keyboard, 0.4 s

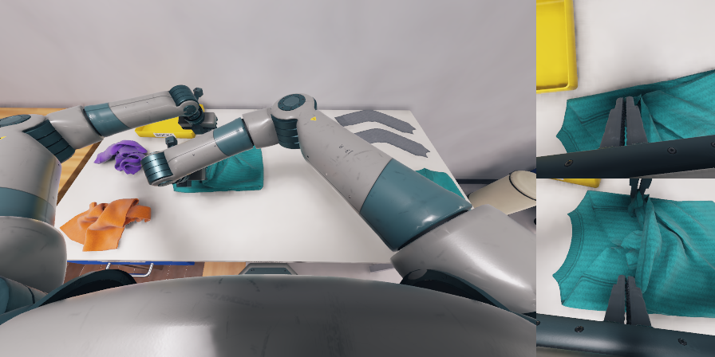R -258 577 382, 0 86 50, 100 0 0, 4. L -257 578 586, 0 94 35, 100 0 0, 4. Base. Head 0 57. Camera 1436, 0 84 54, 100 0 0

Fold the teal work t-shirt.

R> a3 f1 z2 L> a3 f1 x4 B 0 -1 0.0
